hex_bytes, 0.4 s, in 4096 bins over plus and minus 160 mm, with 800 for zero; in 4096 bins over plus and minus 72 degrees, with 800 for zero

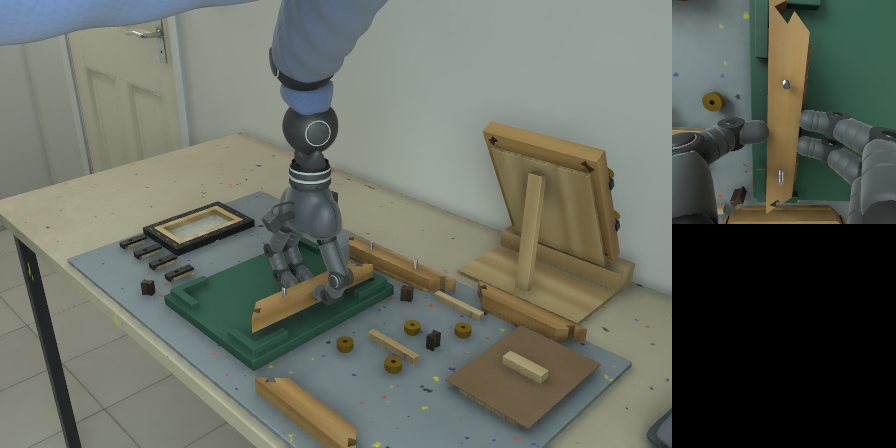R -48 554 891, -3 100 -2, -68 -1 74, 27, tips 0 -26 158, 15 23 160, -15 24 160. Base. Camera 614, -1 44 90, 100 1 0

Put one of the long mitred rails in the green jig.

7F87F48627F9802800EB4800800800800800800800800800800800800
